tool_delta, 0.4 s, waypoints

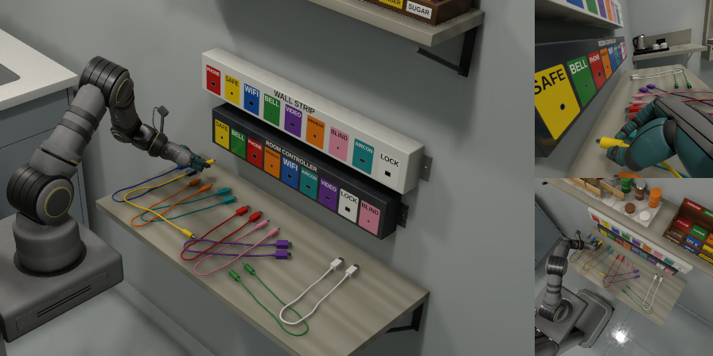R -125 1057 1657, 68 58 45, 55 1 -84, 3, tips 13 28 104, 13 50 105, 5 37 57. Base. Camera 1139, 2 55 83, 100 -3 0

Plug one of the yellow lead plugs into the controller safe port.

R531508441517502487497t502510497i502490496m500500497 B500500500
